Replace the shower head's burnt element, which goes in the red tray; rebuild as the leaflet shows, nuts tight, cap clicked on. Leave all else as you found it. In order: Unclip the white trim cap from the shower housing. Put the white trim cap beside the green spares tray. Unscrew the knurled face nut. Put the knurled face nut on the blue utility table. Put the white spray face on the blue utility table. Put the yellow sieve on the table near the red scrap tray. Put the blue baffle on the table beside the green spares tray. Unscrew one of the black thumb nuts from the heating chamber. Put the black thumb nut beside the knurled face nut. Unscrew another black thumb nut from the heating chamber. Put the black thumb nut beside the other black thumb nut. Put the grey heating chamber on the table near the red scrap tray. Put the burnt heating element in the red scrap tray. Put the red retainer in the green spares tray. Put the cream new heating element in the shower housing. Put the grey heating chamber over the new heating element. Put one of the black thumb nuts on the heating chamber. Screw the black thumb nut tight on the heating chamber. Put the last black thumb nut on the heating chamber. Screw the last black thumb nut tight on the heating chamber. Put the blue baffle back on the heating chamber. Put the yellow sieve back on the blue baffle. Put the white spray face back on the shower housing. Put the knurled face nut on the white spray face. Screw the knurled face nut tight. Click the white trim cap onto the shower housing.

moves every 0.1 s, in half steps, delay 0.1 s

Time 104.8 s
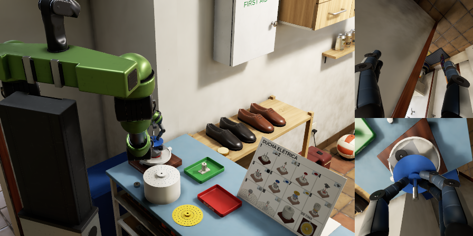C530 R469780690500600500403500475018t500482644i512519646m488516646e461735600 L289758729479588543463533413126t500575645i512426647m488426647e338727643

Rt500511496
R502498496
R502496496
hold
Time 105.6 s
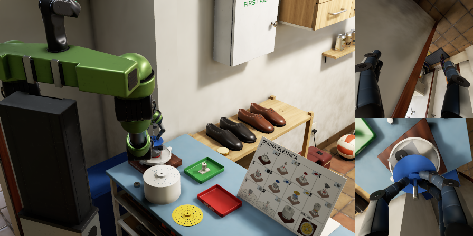C530 R469780690500600500403500475017t500483644i512519646m488516646e461735600 L289758729479588543463533413126t500575645i512426647m488426647e338727643

R501458497
R502434496
R502416496
R502412496
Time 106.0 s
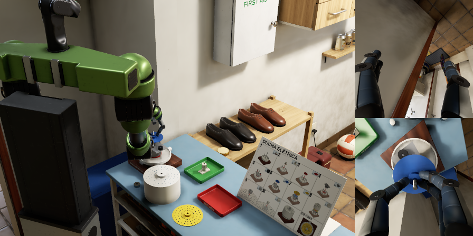C530 R469773690500600500403500475017t500483644i512519646m488516646e461735600 L289758729479588543463533413126t500575645i512426647m488426647e338727643

R502422496
R501446497
hold
hold
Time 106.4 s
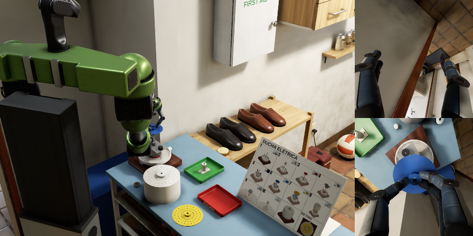C530 R469761690500600500403500475017t500483644i512519646m488516646e460733603 L289758729479588543463533413126t500575645i512426647m488426647e338727643

hold
hold
hold
R520494490
R542488481
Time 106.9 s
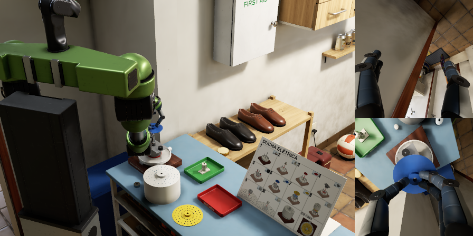C530 R469761690500600500403500475017t500483644i512519646m488516646e460733603 L289758729479588543463533413126t500575645i512426647m488426647e338727643

R577480469
R605474457
R627468450
R635468445
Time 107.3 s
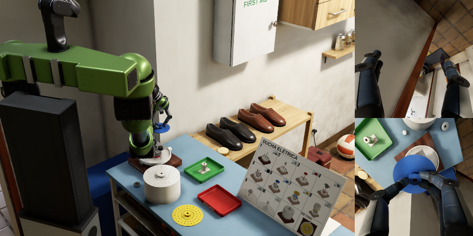C530 R480758685500600500403500475017t500483644i512519646m488516646e464735601 L289758729479588543463533413126t500575645i512426647m488426647e338727643

R640468444
R641474443
R643490442
R641510443
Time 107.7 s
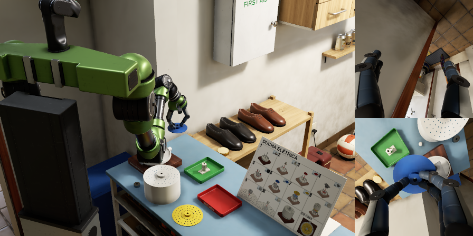C530 R502753677499600500403499475017t500483644i512519646m488516646e473737597 L289758729479588543463533413126t500575645i512426647m488426647e338727643

R635540445
R626564448
R614588453500500500500
R606602456500500500500
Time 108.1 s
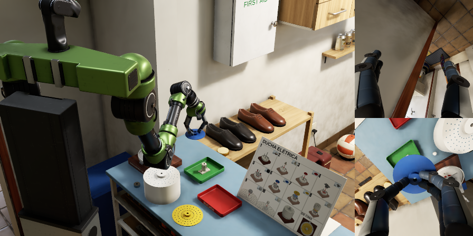C530 R523760669499600500403499475017t500483644i512519646m488516646e480739591 L289758729479588543463533413126t500575645i512426647m488426647e338727643

R601610459
R598612461
R598614461
R597614459500500500500
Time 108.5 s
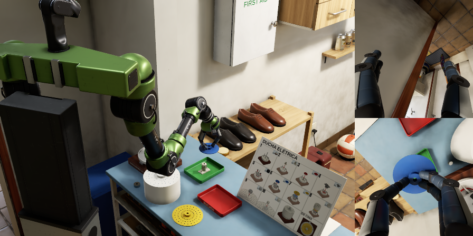C530 R538777663499600499403499475017t500483644i512519646m488516646e484742585 L289758729479588543463533413126t500575645i512426647m488426647e338727643

R595616460
R594616461
R584616465t500510497i500491497m500490496
R573612469
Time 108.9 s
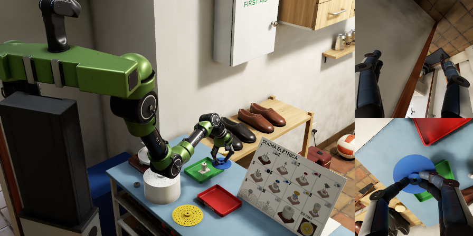C530 R553795657498600498403498475017t500483644i512519646m488516646e488742582 L289758729479588543463533413126t500575645i512426647m488426647e338727643

R552598477
R534580486
R516560492
R507544496
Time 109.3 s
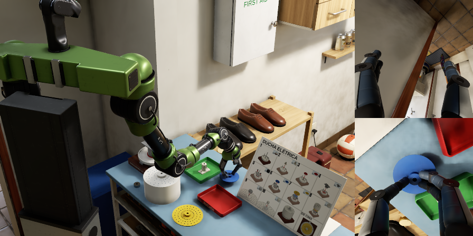C530 R562810654498600499403498475017t500483644i512519646m488516646e493740582 L289758729479588543463533413126t500575645i512426647m488426647e338727643

R502530496
R501522497t500508498i500493498m500493498
Rt500503499i500498499m500498499
Rt500499500i500501500m500501500
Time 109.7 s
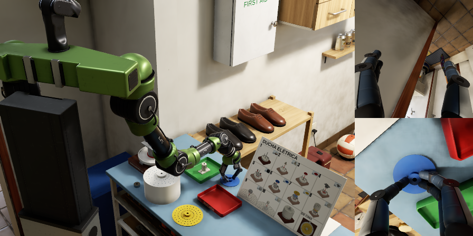C530 R562815654499600499403498475018t500482645i512519646m488516646e494740583 L289758729479588543463533413126t500575645i512426647m488426647e338727643

Rt500498500i500502500m500502500
Rt500496500i500503500m500503500
Rt500496500i500504500m500504500
Rt500496500
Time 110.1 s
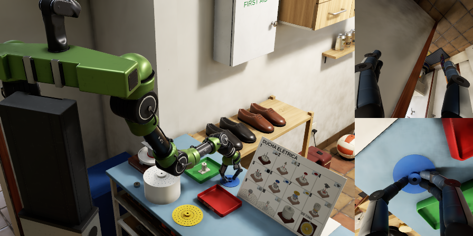C530 R562816654499600499403499475023t500480645i512521646m488518646e494740583 L289758729479588543463533413126t500575645i512426647m488426647e338727643

Rt500496500i500501500
hold
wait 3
R501476497
R497450502
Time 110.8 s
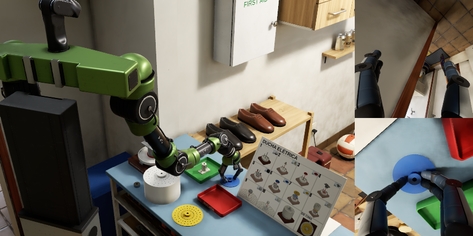C530 R562816654499600499403499475029t500476644i512523646m488521646e494740583 L289758729479588543463533413126t500575645i512426647m488426647e338727643

R485418521500502500500t500499501m500502500
R465402543500504500500i500501500
R444402570500506500500m500503500
R430412588500508500500
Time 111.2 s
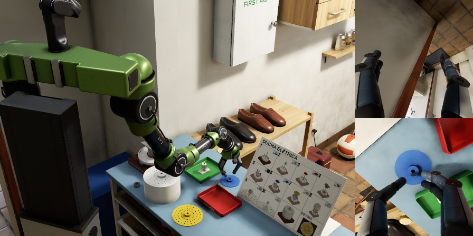C530 R560806656499600499403499476031t500475645i512523646m488522646e492740583 L289757729478588543463533413126t500575645i512426647m488426647e338727643

R421422600500508500500
R418430603501510502500
R417432605500510500500t500499500
R416434604500512500500
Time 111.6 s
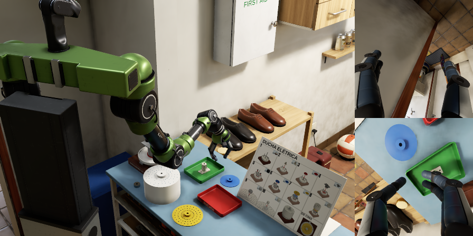C530 R549793671499600499402499480032t500475645i512524646m488524646e490737592 L289758729478588543463533413126t500575645i512426647m488426647e338727643

R414434605500512500500
R413436603500512500500
R405438598500512500500
R395442588500512500500
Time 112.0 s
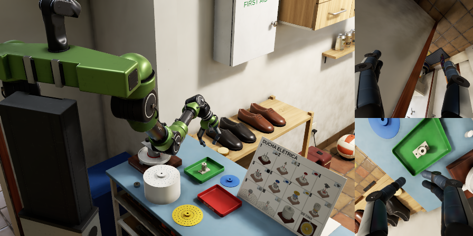C530 R536783688499600499401499486033t500474645i512524646m488524646e488729605 L289758729478588543463533413126t500575645i512426647m488426647e338727643

R380452569503514501500
R368464549503512501500
R359476523502512499500
R353486506500512500500
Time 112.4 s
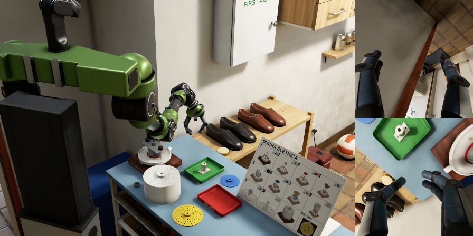C530 R518776701500600500400500494033t500474645i512524646m488524646e481722615 L289758729478588543463533413126t500575645i512426647m488426647e338727643

R352494493500512500500
R352498488500512500500
R351500486500510500500
R350500485500510500500
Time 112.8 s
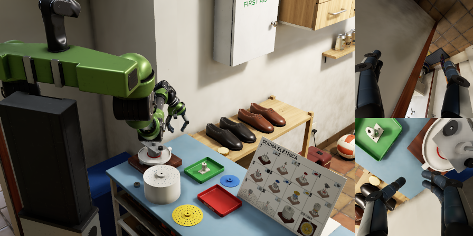C530 R495774702500600500400500500033t500474645i512524646m488524646e471723615 L289758729479588543463533413126t500575645i512426647m488426647e338727643

R356502483498508501500
R366500484498508501500
R388500487
R414498490
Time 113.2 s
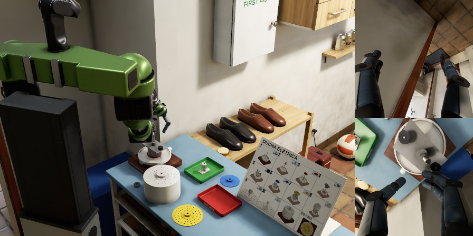C530 R472775700501600500400501505033t500474645i512524646m488524646e461724614 L289758729479588543463533413126t500575645i512426647m488426647e338727643

R445500491501502502500
hold
hold
hold
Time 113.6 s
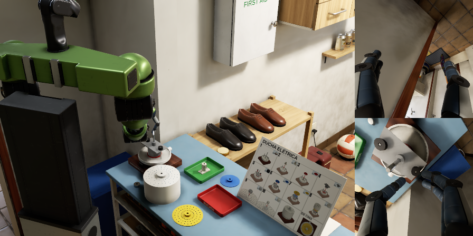C530 R461775699500600500400500507033t500474645i512524646m488524646e456723614 L289758729479588543463533413126t500575645i512426647m488426647e338727643

hold
R502502496500514500500
R501508497500528500500
R501512497498540501500
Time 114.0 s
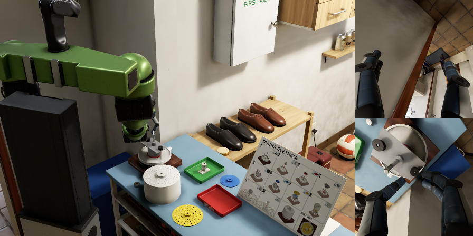C530 R460775699500600500400500510033t500474645i512524646m488524646e456723614 L289758729479588543463533413126t500575645i512426647m488426647e338727643

R501514497498544501500
R502518496498542501500
R502522496500536500500
R501528494500524500500
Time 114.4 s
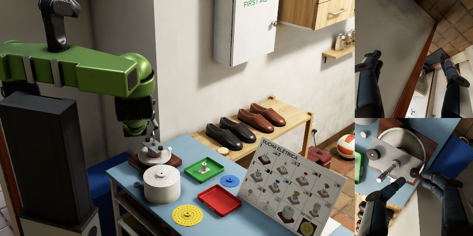C530 R460778699500600500405500532033t500474645i512524646m488524646e456719618 L289758729479588543463533413126t500575645i512426647m488426647e338727643

R501530494500514500500
R501528494
R501524494
R501518497
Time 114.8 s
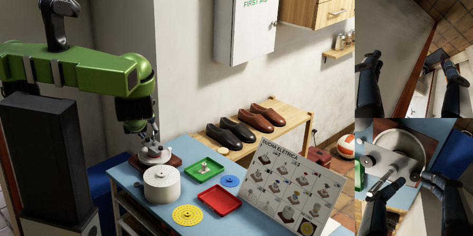C530 R460783699500600499408500540033t500474645i512524646m488524646e456716620 L289758729479588543463533413126t500575645i512426647m488426647e338727643

R501512497
R501506497
hold
hold
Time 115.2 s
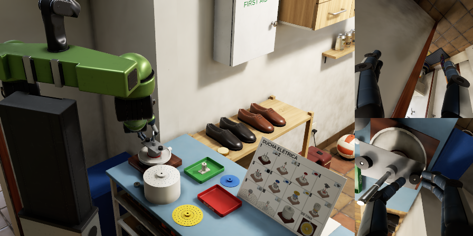C530 R460785699500600499408500540033t500474645i512524646m488524646e456715621 L289758729479588543463533413126t500575645i512426647m488426647e338727643

Rt500504500i500497500m500497500
Rt500507500i500494500m500494500
R502498496t500504499i500498500m500497500
Rt500502500i500498500
Rt500504500i500496500m500496500
hold
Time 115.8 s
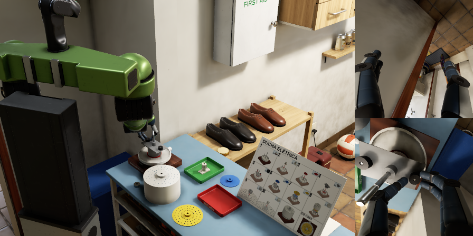C530 R460785699500600499408500540025t500479645i512521646m488521646e456715621 L289758729479588543463533413126t500575645i512426647m488426647e338727643

Rt500504500
Rt500501500i500499500m500499500
Rt500507498i500495499m500496499
Rt500513495i500491497m500491497
R502498496500496500500t500515493i500489496m500489496
R501498497500478500500
R501498497500454500500t500514494i500488496m500489496
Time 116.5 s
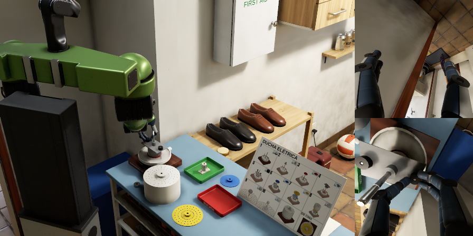C530 R460785699500600499408500539014t500485644i512516646m488516646e456715621 L289758729479588543463533413126t500575645i512426647m488426647e338727643

R499498498501416502500t500513495
R499498498501384502500
R501498497503362501500
R501498497502352499500
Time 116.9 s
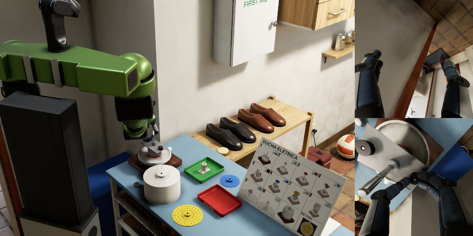C530 R460785699499600499400499505014t500484644i512515646m488515646e456722615 L289758729479588543463533413126t500575645i512426647m488426647e338727643

R501498497502348499500
R501498497502346499500
R500498496503346501500
R500498496504356500500t500511496i500492497m500493498
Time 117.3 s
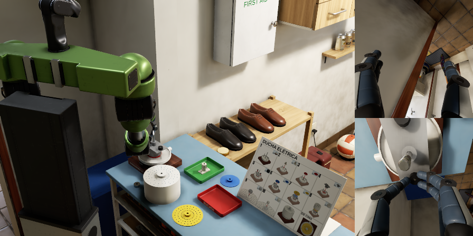C530 R460785699499600498426498432013t500484644i512515646m488515646e459733602 L289758729479588543463533413126t500575645i512426647m488426647e338727643

R501498497t500504499i500497499m500498499
R501498497504466500500t500499500i500501500m500501500
R502498496503540501500t500498500i500502500m500502500
R502500496501594502500t500497500i500503500m500503500
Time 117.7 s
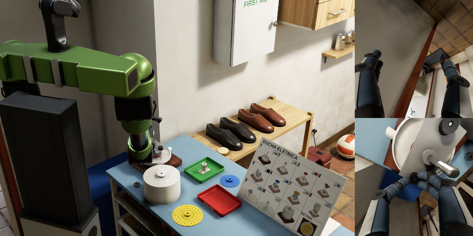C530 R460785700501600499477499403015t500483645i512516646m488516646e462738597 L289758729479588543463533413126t500575645i512426647m488426647e338727643

R502500496501628502500t500497500i500504500m500504500
R503498498502644499500t500498499i500504500
R503498498501650497500t500498499
R503496498501652497500
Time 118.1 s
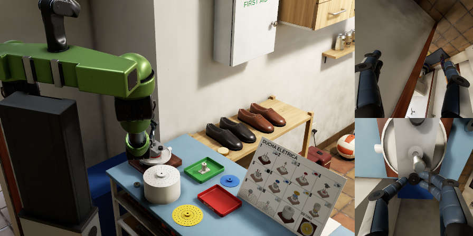C530 R460785699499600499428498430023t500479645i512519646m488519646e459734601 L289758729479588543463533413126t500575645i512426647m488426647e338727643

R502496496501652497500t500499500i500502500m500501500
R502494496500648496500t500502501i500497500m500497500
R504494495498618497500
R504494495498576497500t500503501m500497501
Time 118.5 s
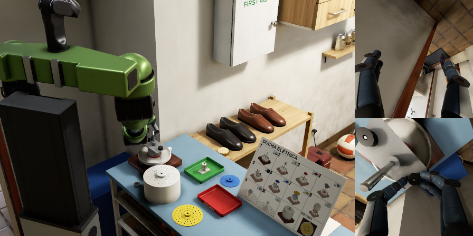C530 R460785699499600500400499505025t500478644i512521646m488520646e456723614 L289758729479588543463533413126t500575645i512426647m488426647e338727643

R504496495499522498500t500504501i500496501m500497501
R502496496500474500500t500501500i500500501m500500501
R502498496501424502500t500506498i500496499m500496499
R502498496501386502500t500510496i500492497m500493497
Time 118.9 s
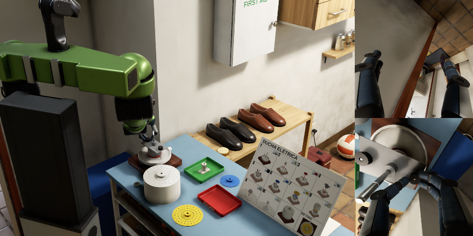C530 R460785699500600500405500531018t500482646i512518647m488517647e456718619 L289758729479588543463533413126t500575645i512426647m488426647e338727643

R501498497500362500500t500506498i500495498m500495498
R501498497502352499500t500507497i500495498m500495498
R501498497502348499500t500508497i500495498m500494498
R501496497502348499500t500510496i500494498m500493497
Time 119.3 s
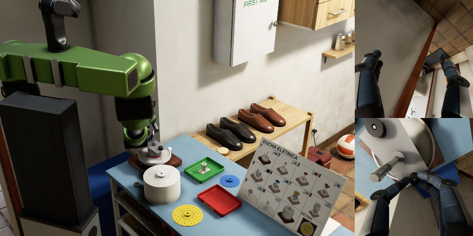C530 R460785699499600499406498467016t500483645i512516646m488515646e457729608 L289758729479588543463533413126t500575645i512426647m488426647e338727643

R501496497503348501500t500511495i500493497m500492497
R501496497504354500500t500513495i500492497m500491497
R502496499506392501500i500492497m500491497
hold
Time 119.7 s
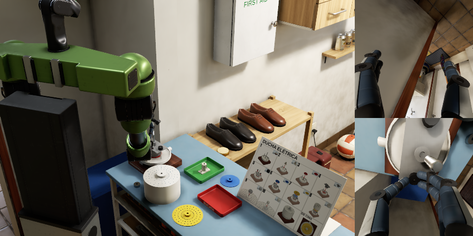C530 R460785699500600497459498409015t500483644i512515645m488515646e461736598 L289758729479588543463533413126t500575645i512426647m488426647e338727643

hold
Rt500513495m500490496
hold
hold
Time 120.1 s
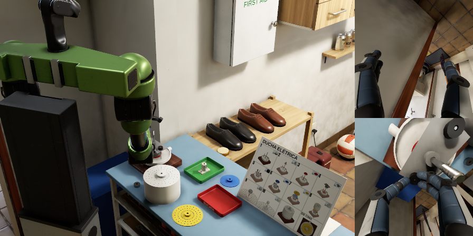C530 R460785700500600499485499401014t500484644i512515646m488515646e463738596 L289758729479588543463533413126t500575645i512426647m488426647e338727643

R502496496500510500500t500509496i500493498m500493497
R502496496500528500500t500503499i500498499m500497499
R502498496500566500500t500499500i500501500m500501500
R501498494500604500500t500498500i500502500m500502500
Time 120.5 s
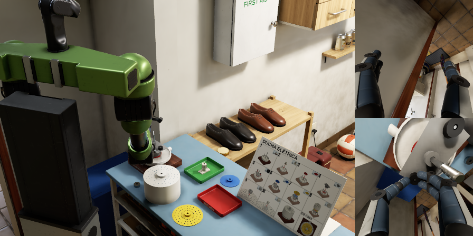C530 R460785700500600499481499402015t500484644i512515646m488516646e463738596 L289758729479588543463533413126t500575645i512426647m488426647e338727643

R502498496500632500500t500497500i500504500m500503500
R502498496501646497500t500497500i500504500m500503500
R503498498501650497500m500503500
R503496498500652496500
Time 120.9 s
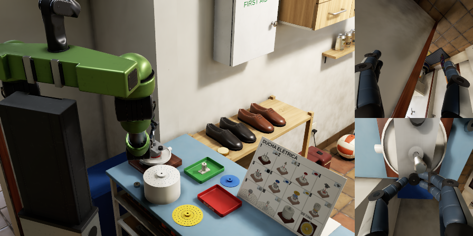C530 R460785699498600499428498430022t500479645i512518646m488518646e459734601 L289758729479588543463533413126t500575645i512426647m488426647e338727643

R503496498501652497500t500499500i500502500m500503500
R502494496500648496500t500502501i500498501m500496500
R504494495500618496500t500503501i500497501
R504494495498576497500
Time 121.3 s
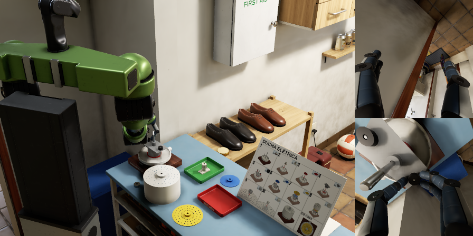C530 R460785699499600500400499505025t500479645i512520646m488520646e456723614 L289758729479588543463533413126t500575645i512426647m488426647e338727643

R503496493499522498500i500499500m500500501
R501496494500474500500t500504499i500496499m500497500
R501498497501424502500t500510496i500492497m500493497
R501498497501386502500t500509497
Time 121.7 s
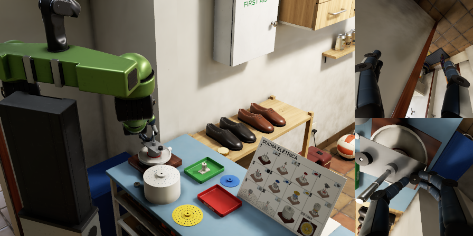C530 R460785699500600500405500531019t500482645i512518647m488517647e456718619 L289758729479588543463533413126t500575645i512426647m488426647e338727643

R501498497500362500500t500507497i500495498m500495498
R501496497502352499500t500508497i500495498m500495498
R501496497502348499500t500510496i500494498m500494498
R501496497502348499500t500511496i500493498m500492498
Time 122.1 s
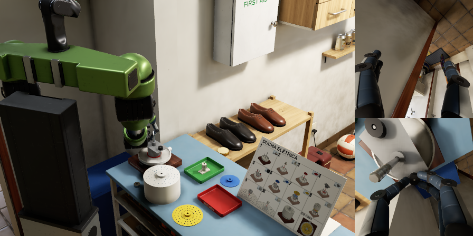C530 R460785699499600499406499467015t500483645i512515646m488515646e457729608 L289758729479588543463533413126t500575645i512426647m488426647e338727643

R501496497503348501500t500513495i500492497m500491497
R501496497504356500500t500510496i500493498m500493498
R501496497506404501500t500504499i500498499m500498499
R501496497504466500500t500499500i500501500m500501500
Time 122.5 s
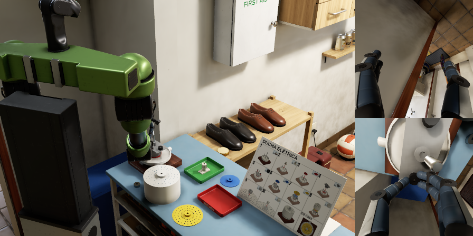C530 R460785699500600498459498409014t500483645i512515646m488514646e461736598 L289758729479588543463533413126t500575645i512426647m488426647e338727643

R502496496503540501500t500498500i500503500m500503500
R502498496501594502500t500497500i500504500m500504500
R503498498500628500500t500497500i500504500m500504500
R503498498502644499500
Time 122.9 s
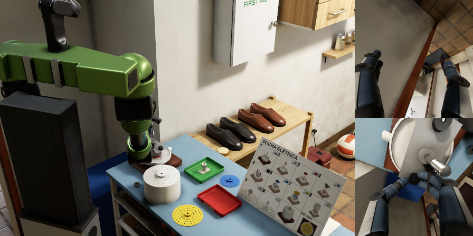C530 R460785699500600499459499409020t500480645i512517646m488517646e461737597 L289758729479588543463533413126t500575645i512426647m488426647e338727643

R503498498501650497500
R503496498501652497500i500501500m500502500
R503496498500652496500t500499500i500502500m500502500
R502494496500648496500t500503500i500497500m500496500
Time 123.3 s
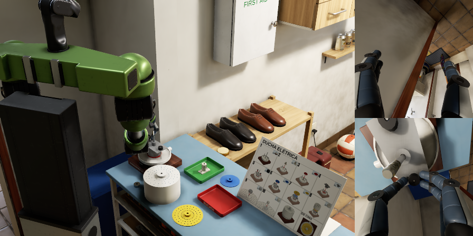C530 R460785699498600499406498465025t500478645i512520646m488520646e457730607 L289758729479588543463533413126t500575645i512426647m488426647e338727643

R504494495500618496500t500504500
R504494495499576498500
R504496495499522498500t500504500i500497500m500497500
R502496496500474500500t500503499m500498499
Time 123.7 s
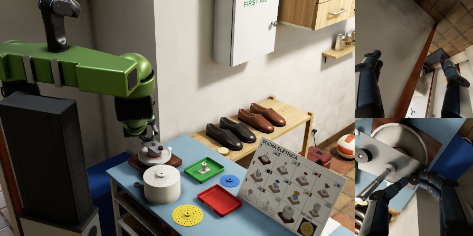C530 R460785699500600500405500531019t500481645i512518646m488517646e456718619 L289758729479588543463533413126t500575645i512426647m488426647e338727643

R501498497500424500500t500508497i500494498m500493498
R501498497500386500500t500510496i500492497m500492497
R501498497500362500500
R501498497500352500500t500511496i500492498m500492498
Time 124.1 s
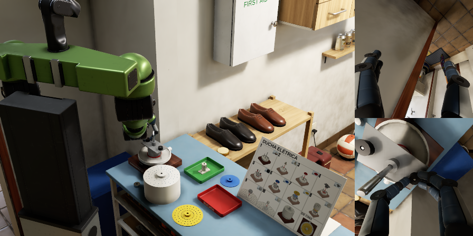C530 R460785699499600500400499505015t500483645i512516646m488515646e456723614 L289758729479588543463533413126t500575645i512426647m488426647e338727643

R501496497502348499500t500512495i500491497m500491497
R501496497503348501500t500514494i500490497m500490496
R501498497504348500500
R501496497504354500500
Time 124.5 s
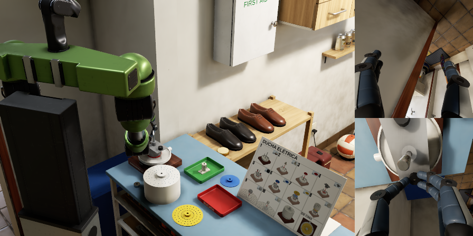C530 R460785699499600498427498432014t500484644i512515646m488514646e459733602 L289758729479588543463533413126t500575645i512426647m488426647e338727643

R501496497504392500500i500491497
R501496497506436501500
hold
hold
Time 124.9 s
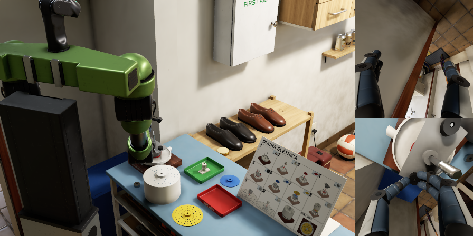C530 R460785700501600499482499402014t500484644i512515646m488514646e462738596 L289758729479588543463533413126t500575645i512426647m488426647e338727643

hold
Rt500511496i500493497m500492497
R503496498500502500500t500507498i500496499m500496499
R502496496500512500500t500502499i500498499m500498499
